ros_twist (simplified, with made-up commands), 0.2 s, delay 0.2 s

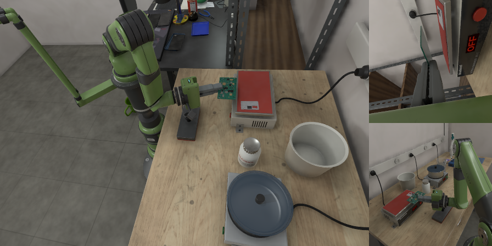R 345 204 123, 42 91 0, 0 0 -100, 1. Camera 713 -138 616, -54 25 -80, 57 81 -12

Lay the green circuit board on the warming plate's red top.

twist: {linear: {x: 0.027, y: 0.057, z: -0.103}, angular: {x: 0.00, y: 0.00, z: 0.00}}
gripper: {position: 0.000}
